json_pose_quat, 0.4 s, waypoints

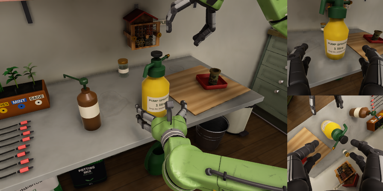R 518 19 321, 38 18 -91, 66 63 41, 74, tips 19 -45 146, 18 45 146, -18 45 146, -18 -46 147. L 495 128 102, 78 -59 -19, -60 -80 2, 126, tips 18 72 146, 18 -72 147, -18 -72 147, -18 72 147. Base. Camera 185 495 479, 60 -57 -56, -69 -73 0
{"right": {"position": [0.518, 0.019, 0.321], "rotation": [0.142, 0.398, 0.891, 0.164], "gripper": 0.074, "thumb": [0.019, -0.045, 0.146], "index": [0.018, 0.045, 0.146], "middle": [-0.018, 0.045, 0.146], "ring": [-0.018, -0.046, 0.147]}, "left": {"position": [0.495, 0.128, 0.102], "rotation": [0.209, 0.734, -0.239, 0.601], "gripper": 0.126, "thumb": [0.018, 0.072, 0.146], "index": [0.018, -0.072, 0.147], "middle": [-0.018, -0.072, 0.147], "ring": [-0.018, 0.072, 0.147]}, "base": [0.000, 0.000, 0.000]}

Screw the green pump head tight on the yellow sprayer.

{"done": true}
